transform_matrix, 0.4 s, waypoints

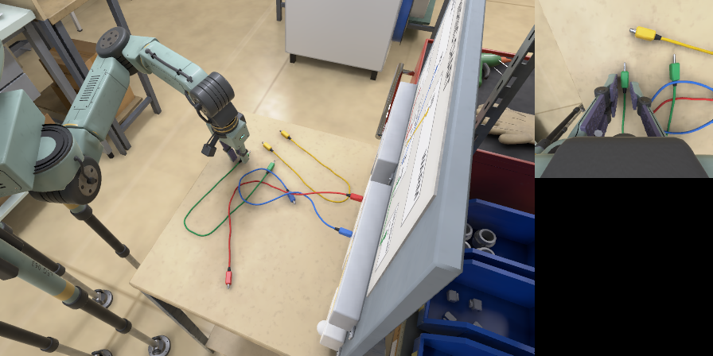R 621 42 28, 15 13 -98, 61 -79 -1, 20. Base. Camera 569 -545 716, 12 58 -81, 96 -26 -4
matrix: 0.779 0.608 0.154 0.621 0.595 -0.794 0.126 0.042 0.198 -0.007 -0.980 0.028; gripper: 0.020
base: 0.000 0.000 0.000

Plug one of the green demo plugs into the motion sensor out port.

matrix: 0.778 0.608 0.155 0.621 0.595 -0.794 0.125 0.042 0.199 -0.005 -0.980 0.022
